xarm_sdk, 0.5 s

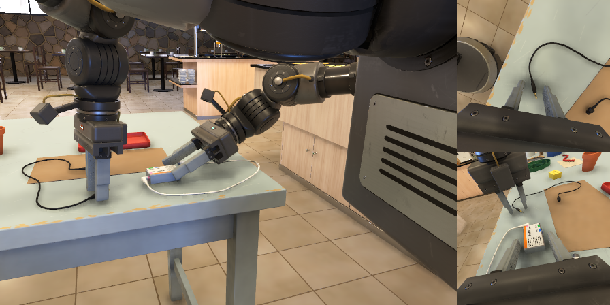R 531 303 822, -20 86 -47, 97 23 0, 56. L 460 436 816, -4 8 -100, 91 41 0, 38. Camera -131 336 1059, 93 -20 -30, -20 -98 2
right.set_servo_cartesian([531.3, 302.8, 822.4, -179.8, -62.0, 103.1])
right.set_gripper_position(431)
left.set_servo_cartesian([459.7, 435.9, 816.2, -179.9, -5.1, 114.4])
left.set_gripper_position(294)

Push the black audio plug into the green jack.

right.set_servo_cartesian([530.8, 304.3, 819.9, -179.9, -61.9, 103.0])
right.set_gripper_position(122)
left.set_servo_cartesian([460.1, 436.2, 812.7, -180.0, -5.1, 114.4])
left.set_gripper_position(0)
